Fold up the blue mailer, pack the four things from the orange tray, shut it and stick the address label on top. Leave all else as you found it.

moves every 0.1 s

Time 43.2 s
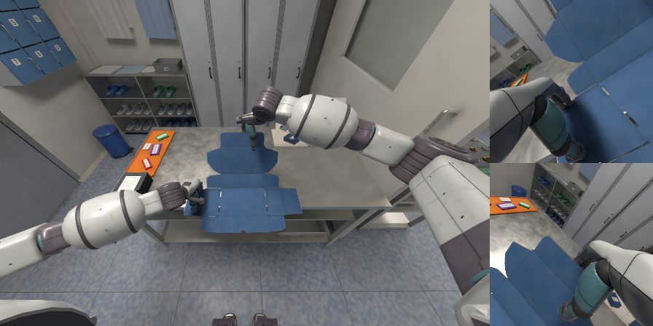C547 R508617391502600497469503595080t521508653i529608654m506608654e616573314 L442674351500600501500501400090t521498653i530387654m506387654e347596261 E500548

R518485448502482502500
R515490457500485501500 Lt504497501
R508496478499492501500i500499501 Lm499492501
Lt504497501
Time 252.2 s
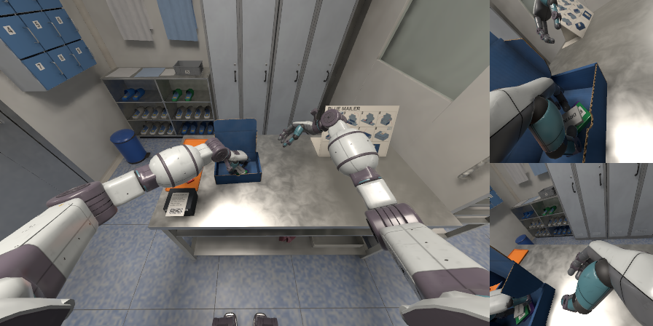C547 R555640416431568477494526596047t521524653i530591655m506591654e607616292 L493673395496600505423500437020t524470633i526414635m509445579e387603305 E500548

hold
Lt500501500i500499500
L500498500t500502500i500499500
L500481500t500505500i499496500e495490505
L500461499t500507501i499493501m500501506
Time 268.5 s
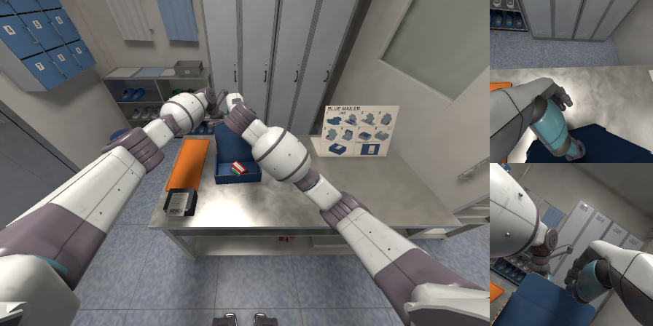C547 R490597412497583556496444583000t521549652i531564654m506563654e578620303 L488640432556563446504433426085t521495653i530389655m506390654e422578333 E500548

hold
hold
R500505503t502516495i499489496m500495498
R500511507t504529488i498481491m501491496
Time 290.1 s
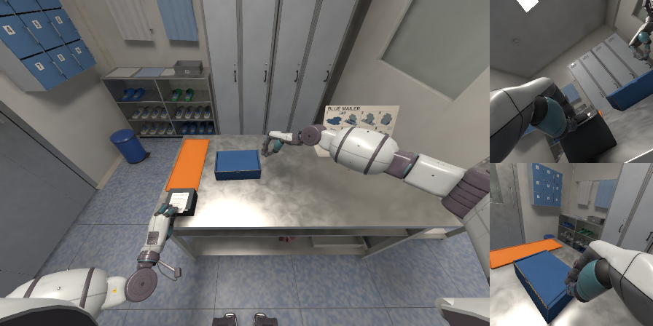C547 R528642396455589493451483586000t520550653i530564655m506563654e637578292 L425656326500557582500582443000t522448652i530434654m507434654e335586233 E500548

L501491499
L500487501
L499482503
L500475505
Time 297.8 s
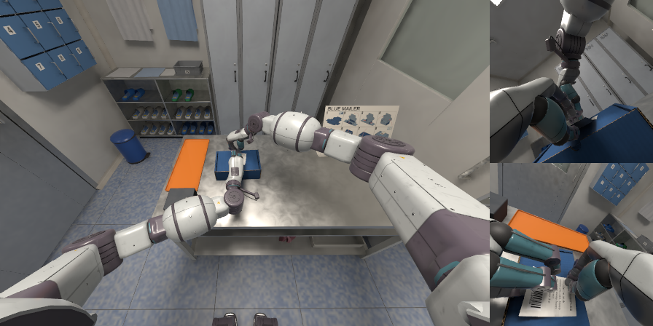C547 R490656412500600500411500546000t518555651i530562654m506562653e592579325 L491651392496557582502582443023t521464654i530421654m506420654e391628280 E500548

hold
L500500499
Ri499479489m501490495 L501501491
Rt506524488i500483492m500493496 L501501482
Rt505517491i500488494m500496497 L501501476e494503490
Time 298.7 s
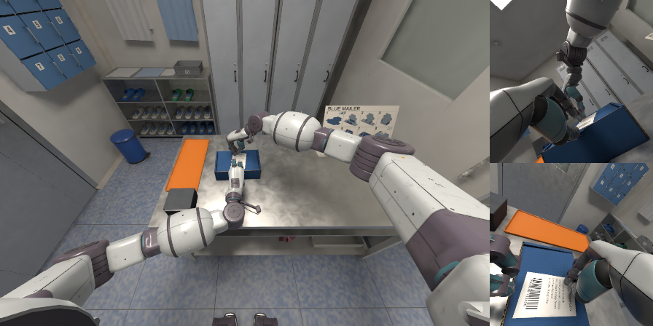C547 R490656412499600500411500546000t519553650i532562654m505563653e592579325 L492652375497558582502582442022t521464654i530421654m506420654e387631272 E500548

L504529483494500500500e504508490
L505535496493500499500e508507496
Rt501505498i500498499m501500500 L504535505492500499500e510505500
Rt503519492i499490495m501495498 L502526511e508503503
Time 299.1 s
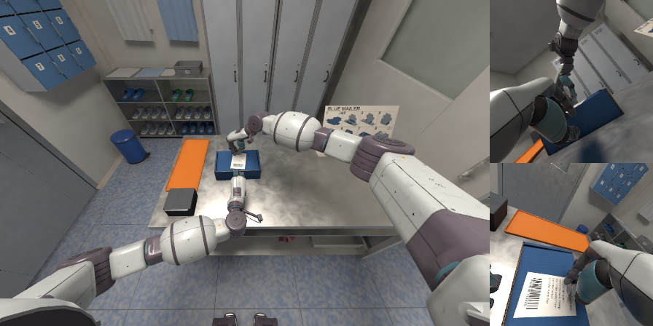C547 R490656412499600500411500546000t519550651i532563655m505564654e592579325 L494666371497565576503576435022t521464654i530421654m506420654e389634270 E500548

Rt505531485i499481490m501490495 L500514512497500500500
Rt504524489i499485493m501492496 L499506508499500500500
Rt504515493i502490495m501496498
Rt504508496i505494498m501498499
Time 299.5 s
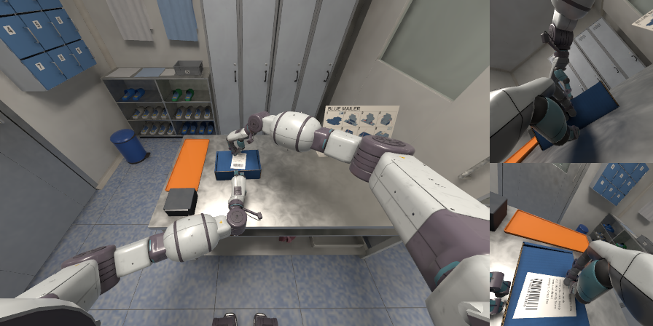C547 R490656412500600500411500546000t519558648i535558652m504563653e592579325 L494670374497567574503574433022t521464654i530421654m506421654e391634271 E500548

Rt501497501i498504502m500500501
Rt500490503i499508504m500502502
Rm500503502
R500503496500504499500
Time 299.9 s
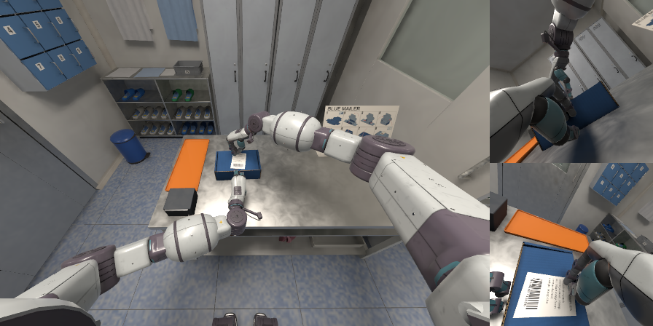C547 R490656412500600500411500546000t519552650i533563655m504563654e592579325 L494670374497567574503574433022t521464654i530421654m506421654e391634271 E500548

R499504490500510499500
R498504485499514500500t502512496i499494497m500497499
R499504483499516500500t504527489i498484491m501491495
R499504483500517500500t505532485i498479489m502489494 Lm500499501
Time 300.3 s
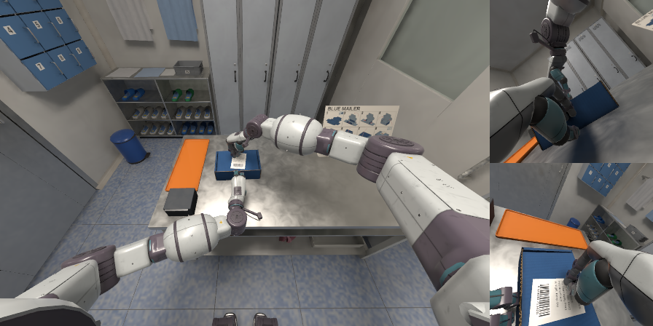C547 R489656407500600500421500562000t519555649i533561654m504562653e597578323 L494670374497567574503574433022t521464654i530421654m506421654e391634271 E500548

R499503484500517500500t504522490i498486493m501493496
R498503484500515500500t503511495i499492497m501496499
R498504484500513500500t503504498i502496499m501497500
R498503484500510500500t499493502i498506503m501500501
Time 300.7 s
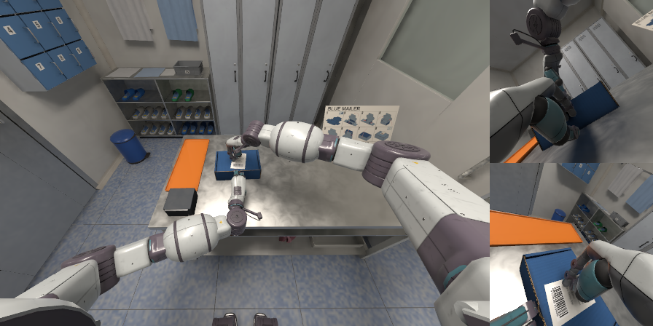C547 R489656401500600501437499578000t520562646i534557652m504562653e600581320 L494670374497567574503574433022t521464654i530421654m506421655e391634271 E500548

R499504483t498487504i499509504m501503502 Lm500499500
R499504483t498487503
R499505483i501507502m500503501
R499505483t498488503i502506502
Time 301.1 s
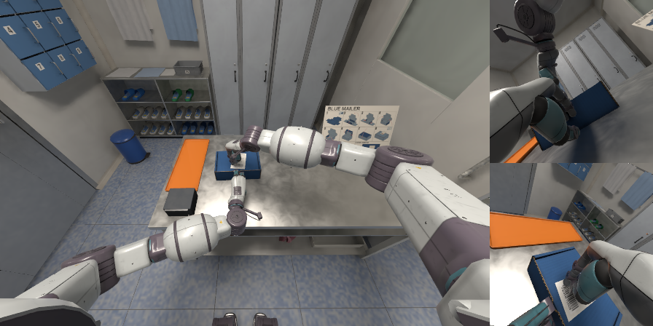C547 R488656394500600501440499580000t519559646i533560654m505563654e603584318 L494670374497567574503574433022t521464654i530421654m506421654e391634271 E500548

R499505484t498488503i502507502
R499504487m499503502
hold
Rt501504500i500499500m500499500 Lm500499500
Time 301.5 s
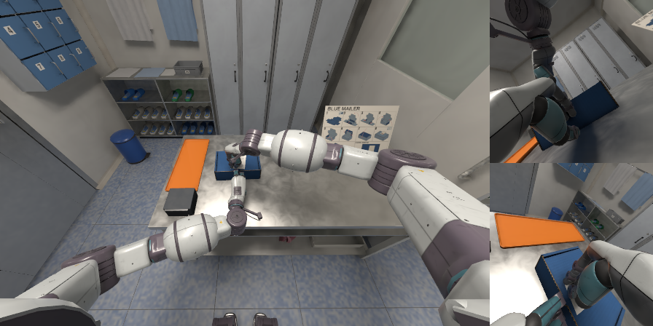C547 R487656389500600501440499580000t517548649i534563655m504564654e604585317 L494670374497567574503574433022t521464654i530421654m506421655e391634271 E500548

Rt503520494i499489495m501494498
Rt506533487i497480490m502490495
R501497503t504522491i497489495m501493496
R503492507t503504498i501499499m501501499
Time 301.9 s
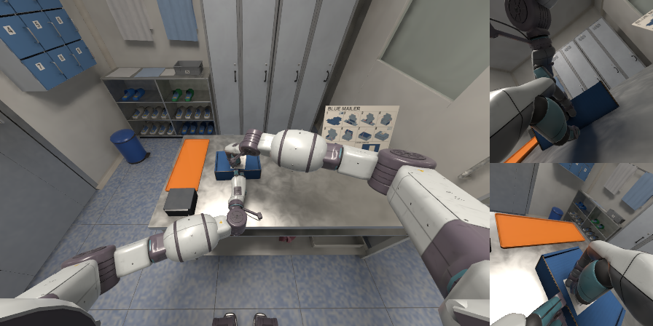C547 R487656389500600501440499580000t515557647i526561654m504564654e604584317 L494670374497567574503574433022t521464654i530421654m506421654e391634271 E500548

R507491515499500500500t504485502i506514502m500511501
R511494522t501476504i502521504m500513502
R513497526499499500500i501518503m499512501
R514499527t500489503m501506501
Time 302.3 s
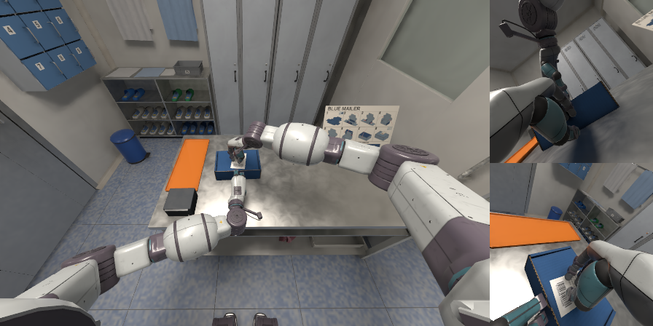C547 R492653398500600499440501580019t518539651i533578657m504577655e604581318 L494670374497567574503574433022t521464654i530421654m506421654e391634271 E500548

R514499527500499500500t501498501i499502499m501502500e498491505
R514499527500499500500t501501501i498500499
R512501524500499500500t502501501i498499499m501499499
R508506519t501501501
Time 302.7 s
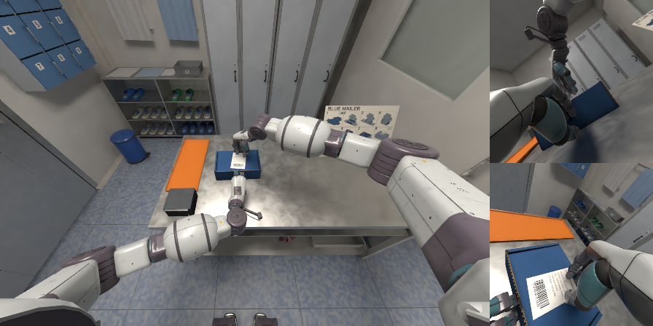C547 R498653409500600499438501579022t519536652i532579656m505578655e603578320 L494670374497567574503574433022t521464654i530421654m506421654e391634271 E500548

R504508513t501501501
R501509506i499499500
R501507502t501501500
R501505500i499500500
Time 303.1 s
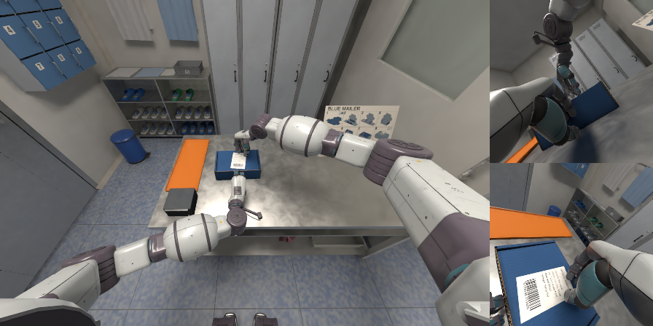C547 R498655412500600499438501579020t520537653i531577655m505578655e601579321 L494670374497567574503575433022t521464654i530421654m506420654e391634271 E500548

Rt501501500i499500499
hold
hold
R501505496500498500500i499500500 Lm500501500
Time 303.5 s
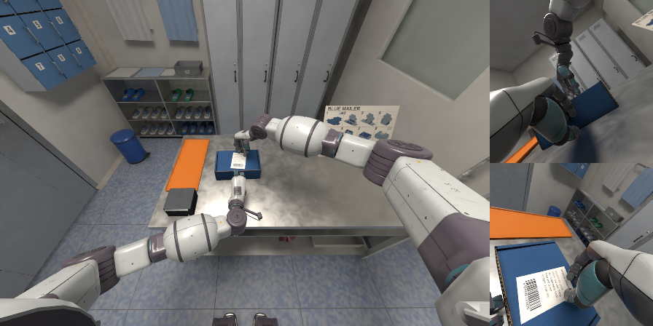C547 R498656412499600499438500579019t521538653i530577654m506577654e601580321 L494670374497567574503574433022t521464654i530421654m506420654e391634271 E500548

R501506489502494501500
R501507484503492502500
R500507482502492502500
R499507481501491502500t501501500i501498500m501497499 Lm500499500
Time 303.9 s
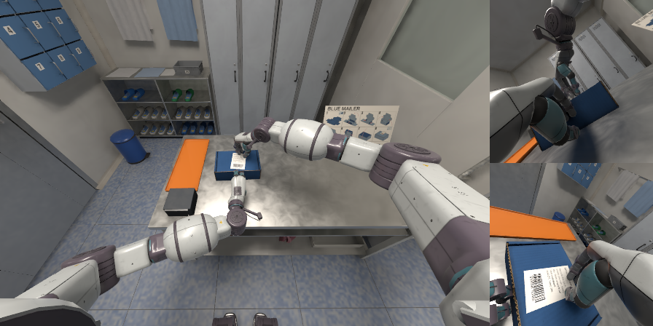C547 R499656409497600504431495572018t521541652i529577654m504582655e605581318 L494670374497567574503575433021t521464654i530421654m506423654e391634271 E500548

R497508480499490501500t501505499i501496499m501493498 Lm500497501
R495508479498490500500t501509498i500494498m502489497 Lm500495502
R494508478497490500500t501508498i500495498 Lm500492503
R494509476497490500500 Lm500489504
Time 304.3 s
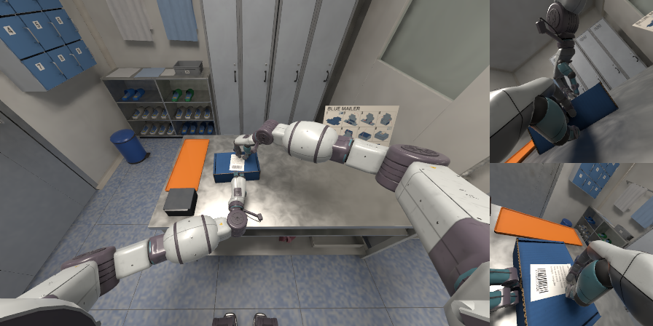C547 R498655404496600506423493563012t522549651i530572653m501590658e608581316 L494669373496566575504575434017t521463654i530422654m506430651e391634270 E500548

R494510474496489500500t499490502i500506502m503486496 Lm500486505
R493510472495489500500t499489503m505481495 Li500497501m500483506
R492510472495488500500i500505502m508474493 Lm501480507
R491510471495487499500m512470491 Lm501478507
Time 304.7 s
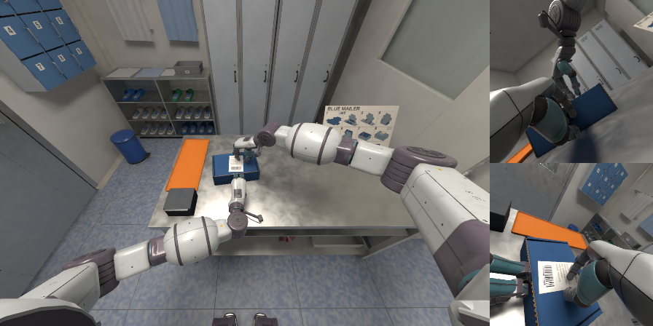C547 R498655398494600507417492554029t521540653i530577654m494601659e611581315 L494669372496565576504576435016t521463654i530423654m506432650e391635269 E500548

R492510471495487499500m513466490 Li500496501m501475508
R499507485497491499500t502496501m504487495 Li500499500m501486503
R500506492497495500500t503495502m500503502 Li500501500m500492502
R500506496t504493502m499509504 Lm500495502
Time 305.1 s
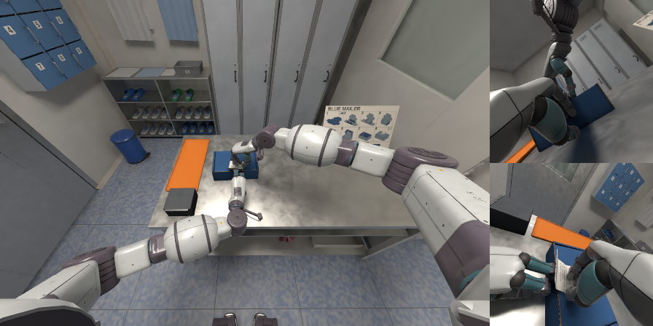C547 R496656390495600503410494544009t519543652i530577655m507567650e612581314 L494670374497566575504575434027t521463654i530420655m507412657e391634270 E500548

Rt504493502m499510504 Lm500498501
Rt504492502m499505502 Lm500499501
Rt504492502 Lm500501500
Rt504492502 Lm499502499
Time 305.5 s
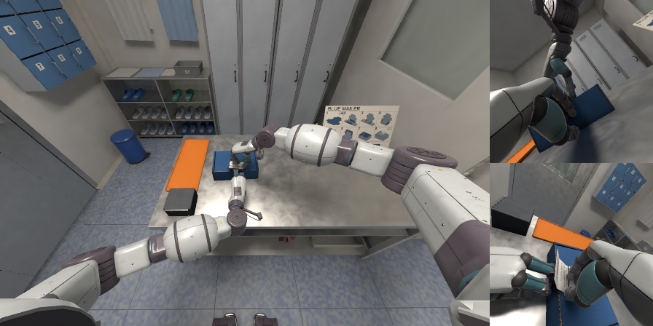C547 R496656390495600502410495543016t521541653i530577655m506577654e611581315 L494669374497566575503575434026t521463654i530421655m506414657e391634271 E500548

Lm499503499
Rt504492502 Lm500503499
Lm500504499
Rt503492502
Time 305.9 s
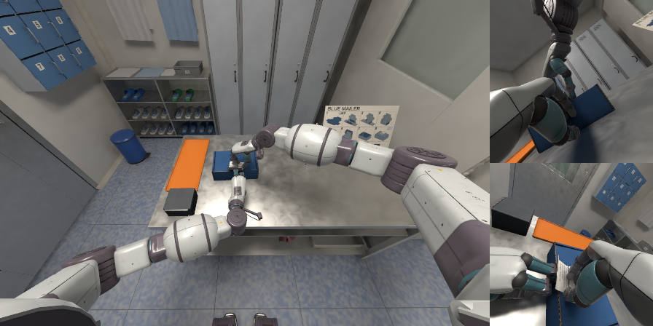C547 R495656390495600502410495543017t522539653i530577655m506577654e611581315 L494670374497566575503575434024t521463654i530421655m506417656e391634271 E500548

Lm500504499
Lm500503499
Rt502493501 Lm500502499
Rt501493501
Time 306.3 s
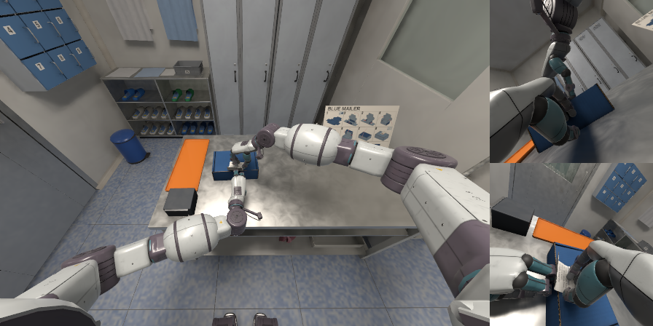C547 R495656390495600502410495543018t523538654i530577655m506577654e611581315 L494670374497567574503574433022t521463654i530421655m506421654e391634271 E500548

L500500499t500501500i500499500m500499500
L499499489t500503500i500497500m500496500
Rt500494501 L498499479
L497499474
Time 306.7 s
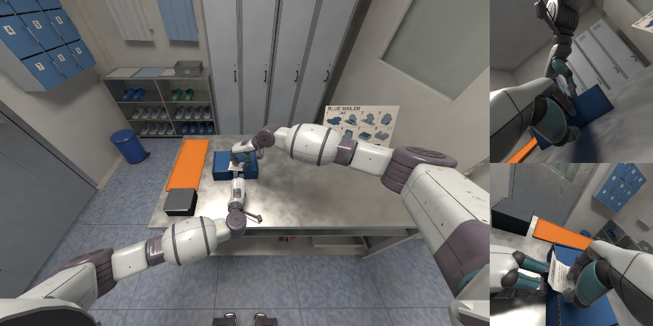C547 R495656390495600501410495543019t523538653i530577655m506577654e611581314 L493669370497567574503574433027t521466654i530418655m506419654e389634268 E500548

Rt500495501 L497498474e491500488
Rt500495501 L497495474501500500500e491499489
L497490476502500500500e491498489
Rt499495501 L496481484504500501500e491497493
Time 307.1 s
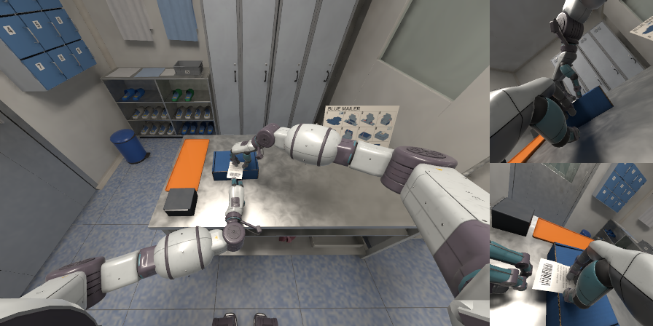C547 R495656390495600501410495543019t522538653i530577655m506577654e611581315 L492667359497566575503575434028t521466654i530418655m506418654e385634263 E500548

L496472494506500501500e492496499
L496468498507499501500e493495501
Rt499496502 L496469500507499500500e494495502
L498481501504500500500
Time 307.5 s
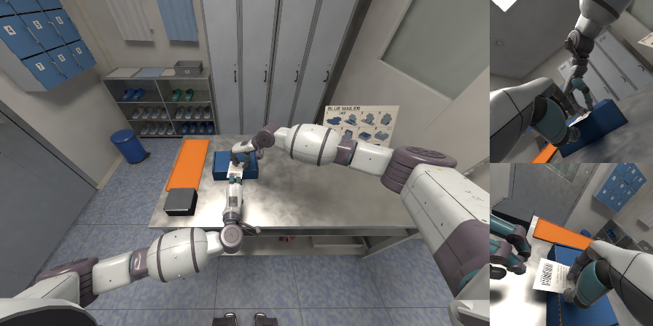C547 R495656390495600501410495543019t522538653i530577655m506577654e611581315 L490653357497558581503581442028t521466654i530418655m506418654e382632263 E500548

L499495501
hold
hold
Rt499495500
hold
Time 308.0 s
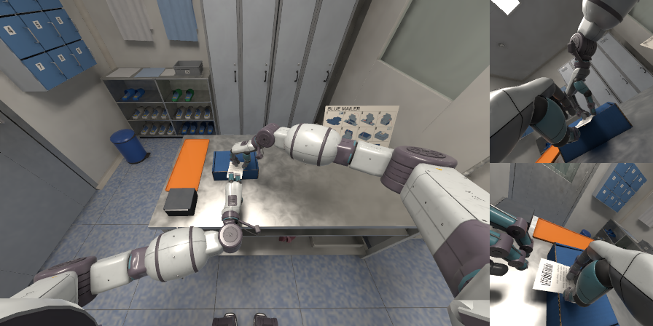C547 R495656390495600501410495543018t522539654i530577655m506577654e611581315 L490652357497558582503582442028t521466654i530418655m506418654e381632263 E500548

L501500501
Rt499496501
hold
hold
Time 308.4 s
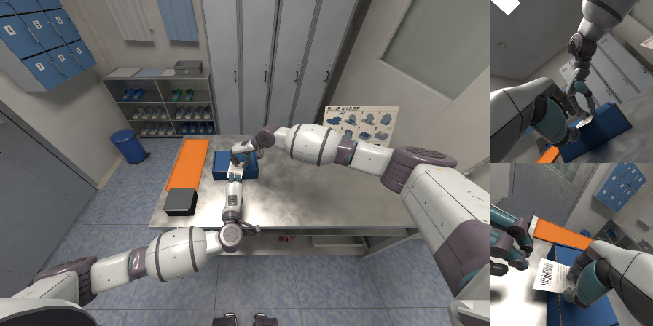C547 R495656390495600501410495543018t522538653i530577655m506577654e611581315 L490652357497558582503582442028t521466654i530418655m506418654e381632263 E500548

L497506510500505500500
L494510520500509500500
Rt498496500 L491512525500511500500
L492512524500511500500
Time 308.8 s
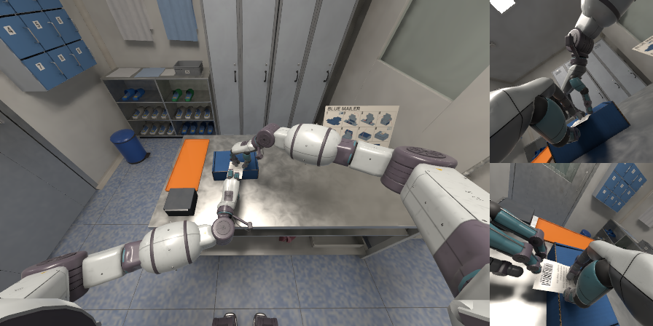C547 R495656390495600501410495543019t522538653i530577655m506577654e611581315 L488655365506557582495582443028t521466654i530418655m506418654e377627265 E500548

L494509521500509500500e488485510
L498506519499506499500e494490511
L500504518e500495509
L501503515e503499507
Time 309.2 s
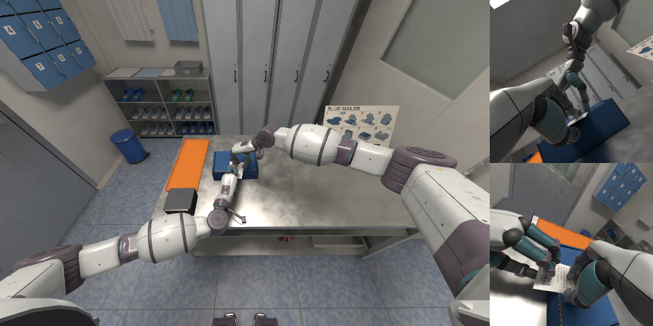C547 R495656390495600501410495543018t521538653i530577655m506577654e611581315 L488658373512557581492582443028t521466654i530418655m506418654e374623269 E500548

Rt498497501 L501501509500500500500
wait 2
Rt498497501
Lt500496499i500503499m500501500
L500500501t500493499i500506499m500505500
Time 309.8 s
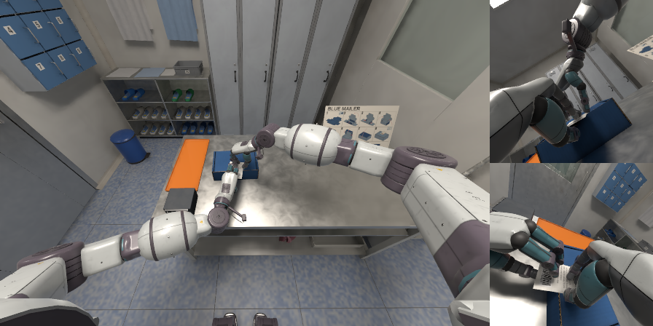C547 R495656390495600501410495544018t521539653i530577655m506577654e611581315 L488657374512557581492582443027t521466654i530418655m506418654e375623270 E500548

Li500505500
Lt500496500i500504500m500505500
Lt500497500i500504500m500505500
Rt499497501 Li500505500m500505500
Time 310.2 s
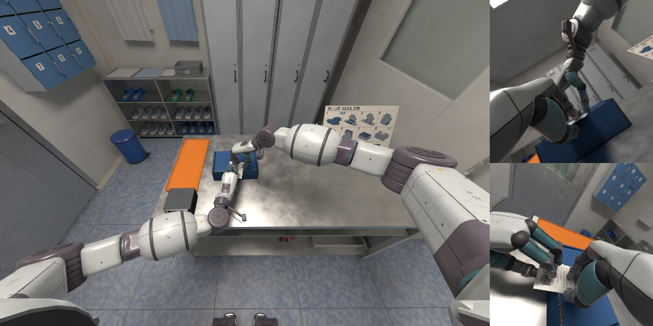C547 R495656390495600501410495544018t521539653i530577655m506577654e611581315 L488657374512557581492582443014t521459653i530425654m506424654e375623270 E500548

Lt500497500m500505500
Lt500497500i500504500m500505500
Lt500497500i500505500m500505500
Rt498497501 Lt500496500i500505500m500505500
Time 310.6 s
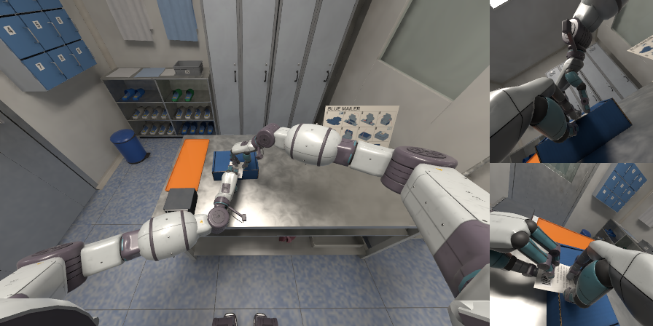C547 R495656390495600501410495544018t522539653i530577655m506577654e611581315 L488657374512557581492582443005t521456653i530430655m506430655e375623270 E500548

Li500505500m500505500
Lt500496500i500504500
Lt500498499i500502499m500501499
Lt501494498i500504498m501502498
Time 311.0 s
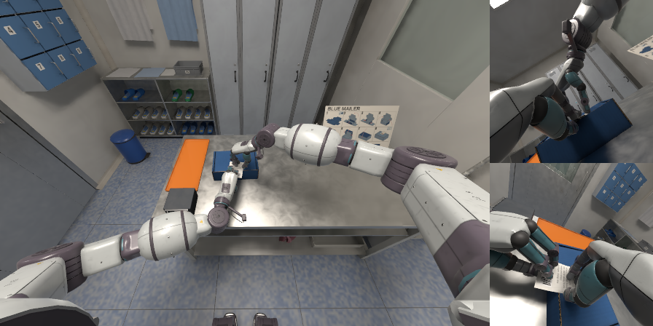C547 R495656390495600501410495544018t521539654i530577655m506577654e611581315 L488657374512557581492582443001t521454653i530433655m505433655e375623271 E500548

Lt501491497i500506497m501503498
L500501501
Li500507497m500504498
L500500501
